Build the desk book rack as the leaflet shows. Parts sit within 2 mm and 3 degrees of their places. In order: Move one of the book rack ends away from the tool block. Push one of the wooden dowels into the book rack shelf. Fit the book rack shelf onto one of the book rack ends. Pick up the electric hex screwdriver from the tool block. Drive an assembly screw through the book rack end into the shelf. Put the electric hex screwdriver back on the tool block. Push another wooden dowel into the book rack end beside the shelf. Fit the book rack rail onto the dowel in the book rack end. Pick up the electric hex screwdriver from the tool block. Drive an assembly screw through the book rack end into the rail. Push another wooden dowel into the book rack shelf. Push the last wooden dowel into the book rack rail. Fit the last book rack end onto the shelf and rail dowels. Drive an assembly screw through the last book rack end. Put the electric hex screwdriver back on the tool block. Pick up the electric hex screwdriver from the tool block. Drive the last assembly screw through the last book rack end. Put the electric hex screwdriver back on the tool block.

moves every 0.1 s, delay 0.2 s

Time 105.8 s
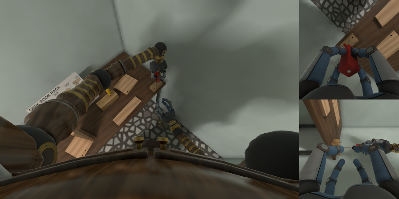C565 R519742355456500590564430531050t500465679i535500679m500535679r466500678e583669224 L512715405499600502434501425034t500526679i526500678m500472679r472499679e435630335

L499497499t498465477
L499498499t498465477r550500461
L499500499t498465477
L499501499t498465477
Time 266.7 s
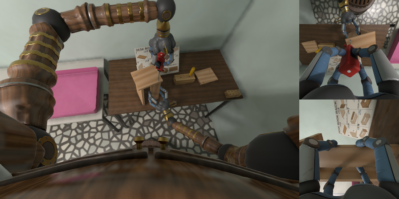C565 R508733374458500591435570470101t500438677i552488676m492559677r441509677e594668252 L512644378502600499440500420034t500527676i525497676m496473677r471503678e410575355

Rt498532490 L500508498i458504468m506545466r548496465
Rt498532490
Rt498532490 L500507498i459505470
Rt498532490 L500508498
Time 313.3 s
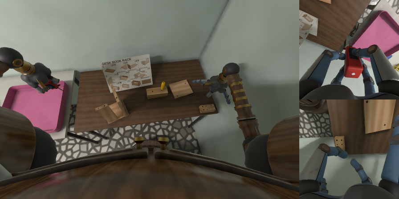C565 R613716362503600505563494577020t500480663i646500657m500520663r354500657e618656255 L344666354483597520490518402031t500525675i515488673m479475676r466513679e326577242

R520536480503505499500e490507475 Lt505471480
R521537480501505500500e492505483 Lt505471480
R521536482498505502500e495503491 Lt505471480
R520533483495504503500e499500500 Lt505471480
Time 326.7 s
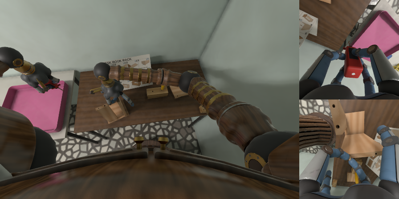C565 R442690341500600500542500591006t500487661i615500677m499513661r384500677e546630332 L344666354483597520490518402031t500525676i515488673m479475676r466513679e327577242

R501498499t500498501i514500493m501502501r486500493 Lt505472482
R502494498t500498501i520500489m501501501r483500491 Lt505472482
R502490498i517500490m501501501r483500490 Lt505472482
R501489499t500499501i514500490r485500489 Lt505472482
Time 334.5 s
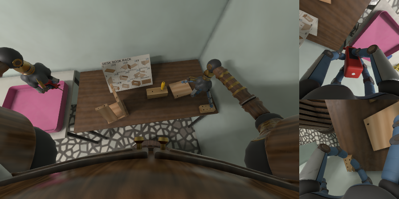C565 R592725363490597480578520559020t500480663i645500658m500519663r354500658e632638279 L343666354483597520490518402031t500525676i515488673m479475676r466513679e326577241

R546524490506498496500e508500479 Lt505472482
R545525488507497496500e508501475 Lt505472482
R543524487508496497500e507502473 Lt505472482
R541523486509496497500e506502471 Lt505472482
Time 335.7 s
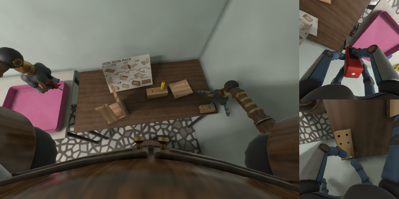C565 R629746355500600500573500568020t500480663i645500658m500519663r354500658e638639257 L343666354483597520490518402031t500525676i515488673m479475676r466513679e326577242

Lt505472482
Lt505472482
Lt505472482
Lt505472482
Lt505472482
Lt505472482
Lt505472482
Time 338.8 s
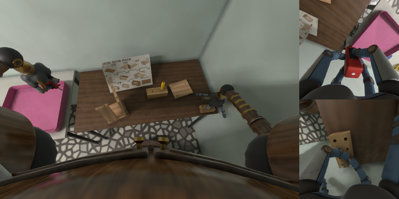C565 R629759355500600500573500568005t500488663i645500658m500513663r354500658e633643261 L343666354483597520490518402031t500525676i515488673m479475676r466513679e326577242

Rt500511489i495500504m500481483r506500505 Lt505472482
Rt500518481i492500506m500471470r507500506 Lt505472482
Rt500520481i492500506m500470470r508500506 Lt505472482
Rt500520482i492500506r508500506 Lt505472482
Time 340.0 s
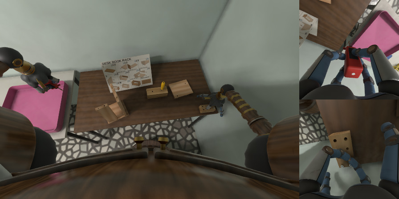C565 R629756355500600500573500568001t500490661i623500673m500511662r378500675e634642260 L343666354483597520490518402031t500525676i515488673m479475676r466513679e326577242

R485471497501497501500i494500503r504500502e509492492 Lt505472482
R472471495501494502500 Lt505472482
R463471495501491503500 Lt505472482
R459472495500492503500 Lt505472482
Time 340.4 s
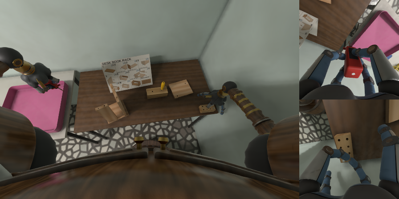C565 R621744354499600502569500572001t500490661i616500677m500511662r384500677e638639255 L343666354483597520490518402031t500525676i515488673m479475676r466513679e325577242

R456473496500492504500e502497503 Lt505472482
R455474498500493505500e502498506 Lt505472482
R456474499500494505500e499500508 Lt505472482
R455475499499495506500e496502510 Lt505472482
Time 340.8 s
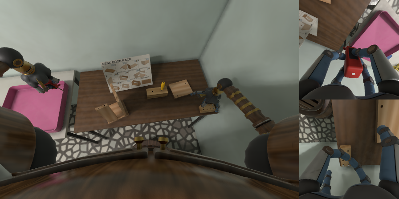C565 R602732353493600503560502580001t500490661i616500677m500511662r384500677e639638254 L343666354483597520490518402031t500525676i515488673m479475676r466513679e326577242

R455475499500495506500e495504511 Lt505472482
R455476500500496506500e493505512 Lt505472482
R454477500500497506500e491506513 Lt505472482
R454478500500497506500e490507514 Lt505472482
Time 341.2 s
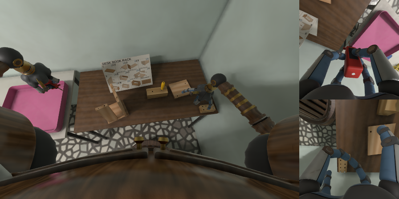C565 R581721353485599502553506584001t500490661i616500677m500511662r384500677e637640258 L343666354483597520490518402031t500525676i515488673m479475676r466513679e326577242

R454479500501498505500e489508515 Lt505472482
R454479501501498505500 Lt505472482
R454479500501498506500 Lt505472482
R453480500501499505500 Lt505472482
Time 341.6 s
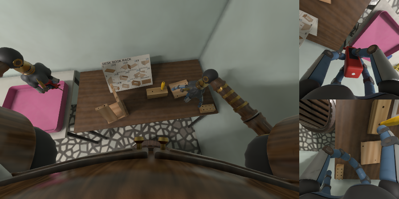C565 R560711353478598502550509586001t500490661i616500677m500511662r384500677e632643264 L343666354483597520490518402031t500525676i515488673m479475676r466513679e326577242

R453481500501500505500 Lt505472482
R453481499500499505500e482509521 Lt505472482
R453482499501499504500e481508522 Lt505472482
R452482498501500504500e478509522 Lt505472482
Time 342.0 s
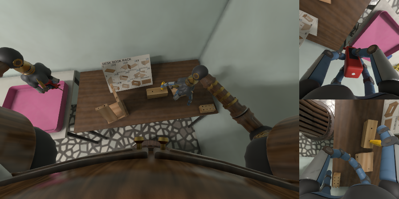C565 R539702354471596502548512587001t500490661i616500677m500511662r384500677e625647272 L344666354483597520490518402031t500525676i515488673m479475676r466513679e326577242

R452483498501500503500 Lt505472482
R452484497501500503500 Lt505472482
R451484496501500503500 Lt505472482
R451484495e472504525 Lt505472482
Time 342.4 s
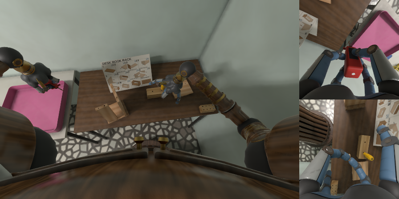C565 R516694353467594503547514587001t500490661i616500677m500511662r384500677e614651282 L344666354483597520490518402031t500525676i515488673m479475676r466513679e326577242

R451485495502499501500e471502528 Lt505472482
R452486494e469502527 Lt505472482
R452487492501500500500e467501528 Lt505472482
R451488490501500499500e465497530 Lt505472482
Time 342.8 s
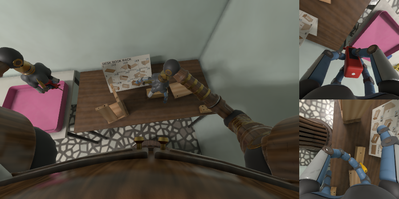C565 R494688351466594504546513588001t500490661i616500677m500511662r384500677e601653294 L344666354483597520490518402031t500525676i515488673m479475676r466513679e326577242

R451489489502499498500e469487538 Lt505472482
R451489488502499498500e470479544 Lt505472482
R452489487501499497500e467474547 Lt505472482
R453490486500499496500e462472545 Lt505472482
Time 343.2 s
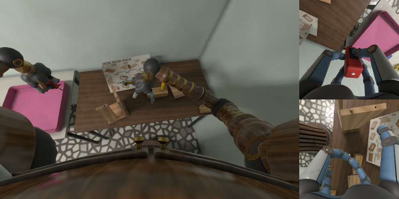C565 R472683347470595505546510588001t500490661i616500677m500511662r384500677e587648310 L344666354483597520490518402031t500525676i515488673m479475676r466513679e326577242

R454491484500498496500e457470542 Lt505472482
R454492482500498495500e453467539 Lt505472482
R455493481500498494500e446466534 Lt505472482
R456494479500498492500e441463529 Lt505472482
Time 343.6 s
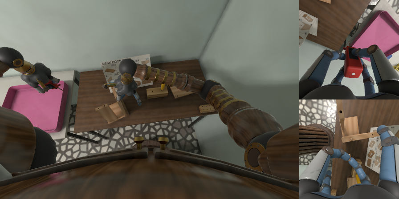C565 R451680340478598504545507589001t500490661i616500677m500511662r384500677e567634329 L344666354483597520490518402031t500525676i515488673m479475676r466513679e326577242

R457495478500498491500e437468519 Lt505472482
R458495477499498491500e434477507 Lt505472482
R463499478498498491500e440484498 Lt505472482
R475506484498499494500e457491494 Lt505472482
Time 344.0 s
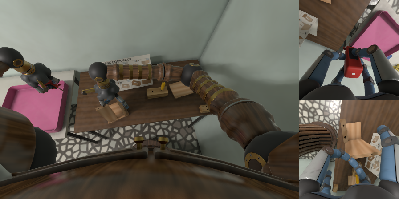C565 R431678331493600502543501590001t500490661i616500677m500511662r384500677e540621338 L344666354483597520490518402031t500525676i515488673m479475676r466513679e327577241

R487513490499500497500e477498494 Lt505472482
R497515496500500499500 Lt505472482
R502513498 Lt505472482
R502507499 Lt505472482
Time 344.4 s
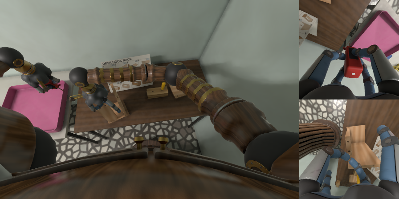C565 R424683326501600500542500591001t500490661i616500677m500511662r384500677e528619335 L345666354483597520490518402031t500525676i515488673m479475676r466513679e327577242

Lt505472482
Lt505472482
R501499498 Lt505472482
Lt505472482
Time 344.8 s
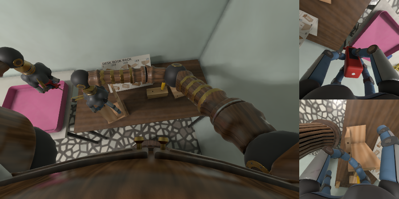C565 R423685326500600500542500591001t500490661i616500677m500511662r384500677e528620335 L345666354483597520490518402031t500525676i515488673m479475676r466513679e327577242

Lt505472482
Lt505472482
Lt505472482
Lt505472482
Lt505472482
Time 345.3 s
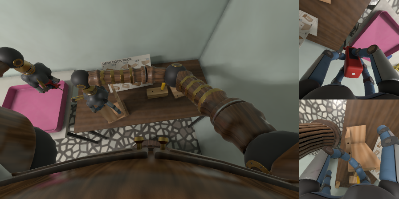C565 R424685326500600500542500591001t500490661i616500677m500511662r384500677e528620335 L345666354483597520490518402031t500525676i515488673m479475676r466513679e327577242

R502500499 Lt505472482
R502503499 Lt505472482
R502505499 Lt505472482
R502505499 Lt505472482
R502505499 Lt505472482
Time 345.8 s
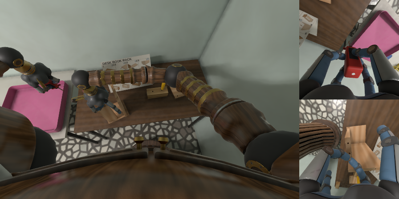C565 R424686326500600500542500591001t500490661i616500677m500511662r384500677e528621334 L345666354483597520490518402031t500525676i515488673m479475676r466513679e327577242

R501504499 Lt505472482
R501503499 Lt505472482
Lt505472482
Lt505472482
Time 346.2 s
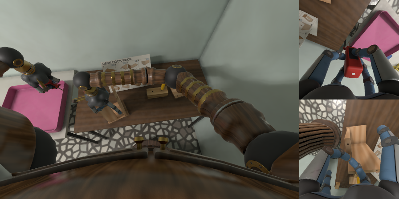C565 R424688326500600500542500591002t500490661i616500677m500511662r384500677e528622334 L345666354483597520490518402031t500525676i515488673m479475676r466513679e327577242

Lt505472482
Lt505472482
R501502499 Lt505472482
R501504499 Lt505472482
R502506499 Lt505472482
R502509499 Lt505472482
R502511499 Lt505472482
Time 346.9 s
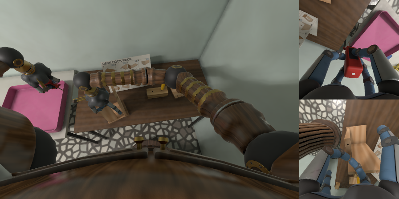C565 R424689326500600500542500591002t500490661i616500677m500511661r384500677e528622334 L345666354483597520490518402031t500525676i515488673m479475676r466513679e327577242

R502511499 Lt505472482
R502512499 Lt505472482
Lt505472482
Lt505472482
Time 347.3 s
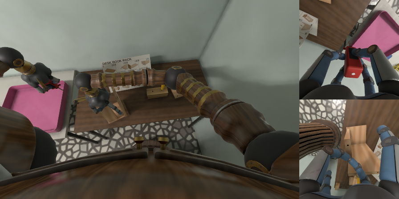C565 R424691327500600500542500591002t500490661i616500677m500511661r384500677e528623334 L344666354483597520490518402031t500525676i515488673m479475676r466513679e327577243

Lt505472482
Lt505472482
Lt505472482
R502507499 Lt505472482
R502505499 Lt505472482
R502502499e497497501 Lt505472482
R502500499 Lt505472482
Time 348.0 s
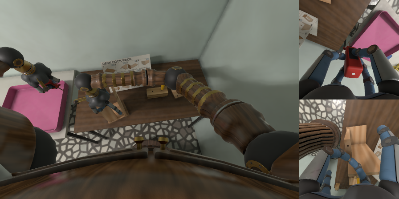C565 R424691327500600500542500591002t500490661i616500677m501511661r384500677e528623333 L344666354483597520490518402031t500525676i515488673m479475676r466513679e327577243

R502498499t500513489m500478482 Lt505472482
Rt500503497m500494496 Lt505472482i473510480
Rt500499500m500501500 Lt505472482
Rt500499500 Lt505472482
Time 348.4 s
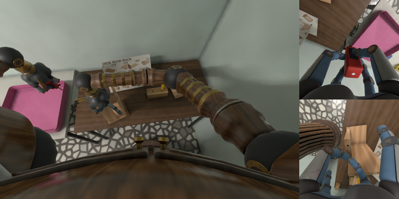C565 R424691326500600500542500591002t500490661i616500677m501511662r384500677e529623333 L345666354483597520490518402031t500525676i515488673m479475676r466513679e327577242

Rt500498499m500502499 Lt505472482
Rt500498499m500502499 Lt505472482
Rt500497499m500504500 Lt505472482
Rm500503500 Lt505472482
R501497499t500498501i514500493m500502501r486500493 Lt505472482
R501493499t500498501i520500489r481500489 Lt505472482
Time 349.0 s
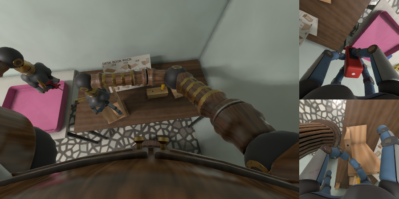C565 R424691326500600500542500591010t500485661i616500677m501515661r384500677e529623333 L345666354483597520490518402031t500525676i515488673m479475676r466513679e327577242

R501489498t500498501i519500488m499501501r483500490 Lt505472482
R501488498t500499501i515500489r486500490 Lt505472482
R501490499t500499501i511500491r488500490 Lt505472482
R501494499i508500494m500501501r491500492 Lt505472482
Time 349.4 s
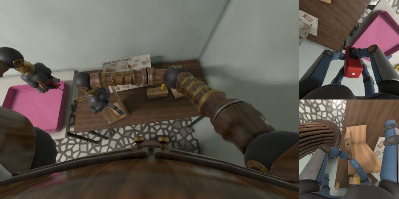C565 R424687326500600500542500591014t500483662i635500666m500517662r366500667e528621334 L345666354483597520490518402031t500525676i515488673m479475676r466513679e327577242

Rr494500495 Lt505472482
Ri502500498 Lt505472482
Rt500503500m500496500 Lt505472482
Rt500505500m500495500 Lt505472482
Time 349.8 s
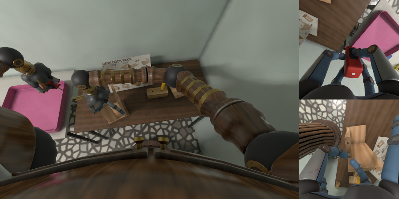C565 R424685326500600500542500591015t500482662i646500658m500517663r354500658e528621334 L345666354483597520490518402031t500525676i515488673m479475676r466513679e327577242

Rm500495500 Lt505472482
Rt500505500m500495500 Lt505472482
Rt500505500m500495500 Lt505472482
Rt500505500m500495499 Lt505472482
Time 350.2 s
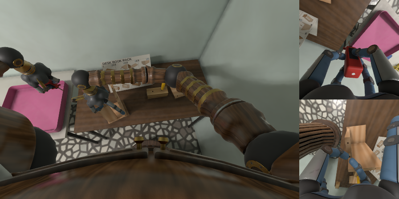C565 R424685326500600500542500591006t500487663i641500662m500513663r354500658e528621334 L345666354483597520490518402031t500525676i515488673m479475676r466513679e327577242

R502500499t500504500m500495499 Lt505472482
R502504499t500503497i504500497m500493495r502500502 Lt505472482
R501508499t500504497i496500503m500492495r507500506 Lt505472482
R501510499t500502498i494500505m500496497r507500506 Lt505472482
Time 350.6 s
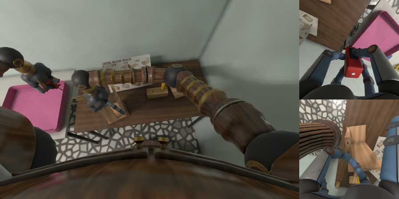C565 R424686326500600500542500591000t500492663i641500662m500508664r354500658e528621334 L345666354483597520490518402031t500525676i515488673m479475676r466513679e327577242

R501512498t500507496i495500504m500489493r507500505e498501498 Lt505472482
R501516498t500514489i496500503m500478482r506500505 Lt505472482
R502520499t500520483m500469471r508500506 Lt505472482
R502522499i497500502r508500506 Lt505472482
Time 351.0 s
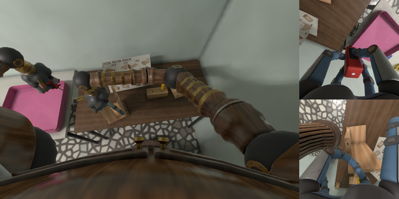C565 R423688327500600500542500591000t500493660i637500666m500507660r362500664e528622334 L344666354483597520490518402031t500525676i515488673m479475676r466513679e326577242

R502521499t500519485i498500501m500470473 Lt505472482
R502519499r504500503 Lt505472482
Rt500519486i501500499m501471474r503500502 Lt505472482
Rt500496505i507500495m501504505r497500497 Lt505472482
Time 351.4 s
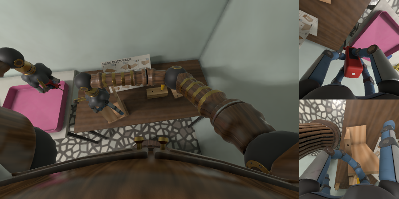C564 R423690327499600501542500591000t500494658i627500672m499506658r370500670e528623334 L344666355483597520490518402031t500525676i515488673m479475676r466513679e326577243

Rt500499504i521500484m501501504r483500486 Lt505472482
R502516499t500498503i517500487m501500502r487500490 Lt505472482
R502509499t500496504i511500491m501503504r488500491 Lt505472482
R502500499t500491506i506500494m500508506 Lt505472482
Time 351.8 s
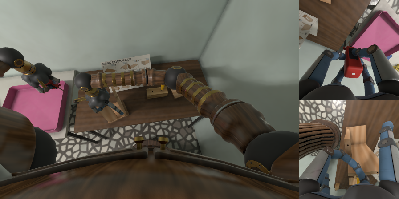C565 R423691327499600500542500591000t500494656i636500666m500507656r362500664e528623334 L344666355483597520490518402031t500525676i515488673m479475676r466513679e326577243

R501486498t500490507i505500496m500511507r497500497e497493504 Lt505472482
R501472497t500490506m500510506r499500499e497486508 Lt505472482
R502463498m500505502 Lt505472482
R502465498t500499500 Lt505472482
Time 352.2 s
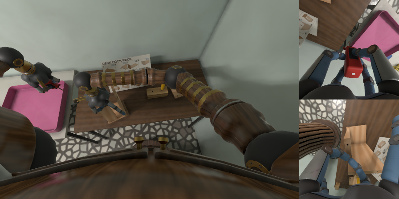C565 R424686326500600500542500591011t500484662i646500658m500515662r355500658e528620335 L345666354483597520490518402031t500525676i515488673m479475676r466513679e327577242

R502475498 Lt505472482
R501485498 Lt505472482
R501493499 Lt505472482
Lt505472482
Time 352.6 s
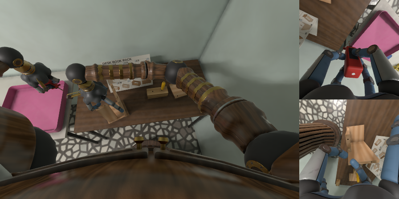C565 R424674326500600500542500591016t500482663i646500657m500518663r354500657e527616337 L345665354483597520490518402031t500525676i515488673m479475676r466513679e327577242

Lt505472482
R501499499 Lt505472482
Lt505472482
Lt505472482
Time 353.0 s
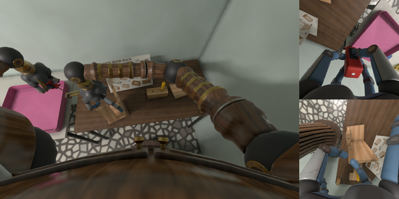C565 R424672326500600500542500591016t500482663i646500657m500518663r354500658e527616337 L345666354483597520490518402031t500525676i515488673m479475676r466513679e327577242

Lt505472482
Lt505472482
R502499499 Lt505472483
Lt505472483
Lt505472482
Lt505472482i473509480
Rt500491505i499500500m500508505 Lt505472482
Rt500459516i497500502m500540517r503500502 Lt505472482
Rt500421512i495500502m500579514r505500503 Lt505472482
Rt500408495m500602494r506500503 Lt505472482
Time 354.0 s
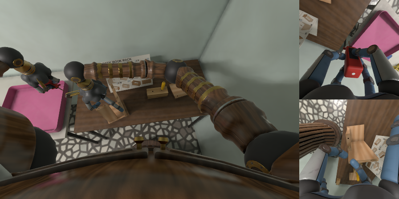C565 R424672326500600500542500591044t500467671i642500661m500531671r355500658e527616337 L345666354483597520490518402031t500526676i515489673m479475676r466513679e327577242

Rt500428481i498500499m500576483r504500502 Lt505472482
Rt500461482m500544481 Lt505472482
Rt500485490r501500500 Lt505472482
Lt505472482
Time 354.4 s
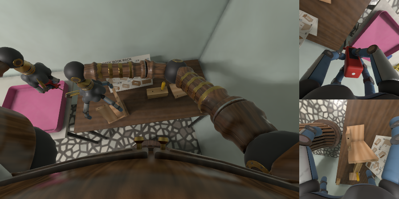C565 R424672326500600500542500591195t500372665i639500662m500627668r361500662e527616337 L345666354483597520490518402031t500526676i515489673m479475676r466513679e327577242

Rt500501502i498500501m500498501r501500501 Lt505472482
R507501501500499501500t500508508i492500504m500491505r508500504 Lt505472482
R515503505499497501500t500512510i487500507m500487508r513500507e514501504 Lt505472482
R527505510499495502500t500511508i488500507m500488507r511500506e528504506 Lt505472482
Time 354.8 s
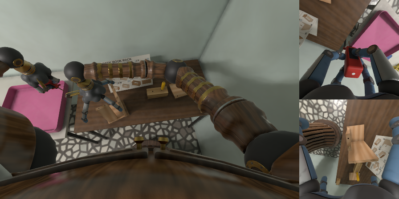C565 R424673326500600500542500591195t500365661i637500662m500635663r363500662e529616337 L345666354483597520490518402031t500526676i515489673m479475676r466513679e327577242

R538507515499494503500t500510508i490500507m500490507r510500507e541508505 Lt505472482
R546509518498492504500t500508507i489500508m500488508r511500508e550511502 Lt505472482
R550509518497491504500t500508505i489500507m500495503r512500507e554510500 Lt505472482
R552508517497491503500t500503501i493500504m500494503r507500504e554508497 Lt505472482
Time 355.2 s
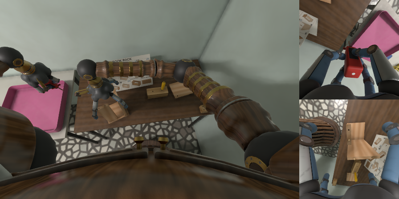C565 R437675332496600499534503594195t500379673i623500671m500621672r377500671e547620339 L345666354483597520490518402031t500526676i515489673m479475676r466513679e327577242

R552508517498491503500t500502501i496500502r504500502e553506495 Lt505472482
R551508516498491503500t500501501e552505492 Lt505472482
R551507515499490503500t500502502e551503490 Lt505472482
R552507515499490503500t500503501i491500504m500493503r509500504e551501488 Lt505472482
